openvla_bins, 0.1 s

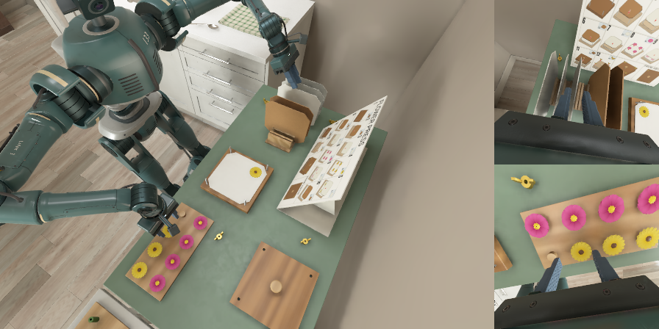R -249 190 794, 1 52 86, -50 74 -44, 58. L 179 -300 920, 50 67 54, -51 74 -45, 22. Base. Camera 1680, -1 -52 -85

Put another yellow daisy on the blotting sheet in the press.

127 129 129 128 128 128 134 128 128 128 128 128 128 51 128 128 128
